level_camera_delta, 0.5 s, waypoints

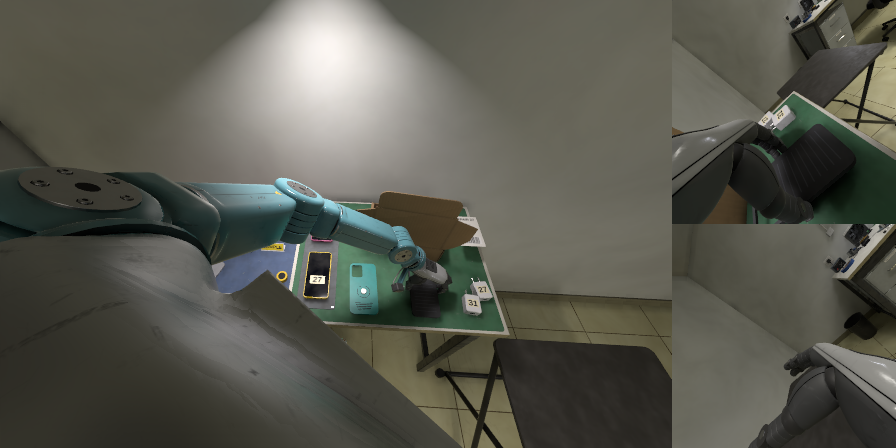R 497 625 -282, 12 -11 99, 99 11 -11, 96, tips 15 -12 123, 21 106 124, 4 106 125. L 254 702 314, 2 100 1, -100 2 7, 72, tips 15 -2 124, 21 -88 125, 4 -89 125. Base. Head 42 52. Camera 728, 0 79 61, 100 0 0

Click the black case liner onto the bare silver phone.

R500500500 L341451465522520475485t501485500i500510500m500503500 B500500500
